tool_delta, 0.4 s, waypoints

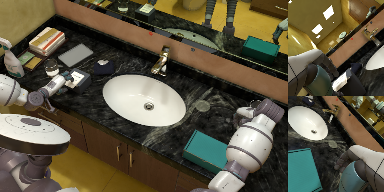R 471 1206 828, 2 99 -16, -16 16 97, 67, tips 21 14 154, 30 101 155, 6 102 154. L -404 1325 1210, 26 73 63, -46 67 -58, 45, tips 21 -24 154, 30 -89 155, 6 -89 155. Base. Camera 2242, 1 76 65, 100 -2 0

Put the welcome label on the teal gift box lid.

R500500500500500500499t500500500i500500500m500499500 L500492520500500500485t500492500i500508500m500508500 B500500500
